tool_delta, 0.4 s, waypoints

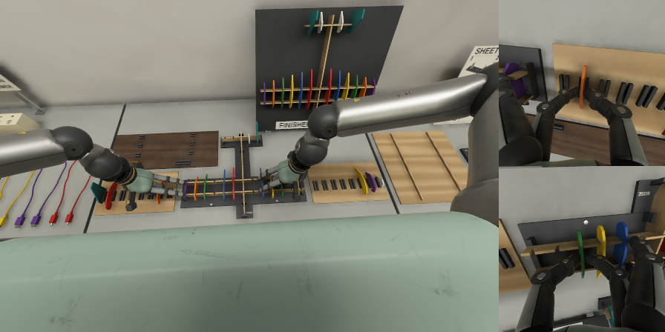R 117 632 245, -15 99 0, -99 -15 -6, 2, tips 0 -10 144, 23 77 146, 0 9 147, -23 78 145. L -331 653 221, 15 99 1, -99 15 -5, 1, tips 0 10 145, 23 -102 129, 0 -9 147, -23 -100 131. Base. Camera 683, 0 89 45, 100 0 0

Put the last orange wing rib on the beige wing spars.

R500501491500500500509t500495500i500502499m500504500r500502499 L500498489500500500499t500479488i500506505m500532480r500505504 B500500500
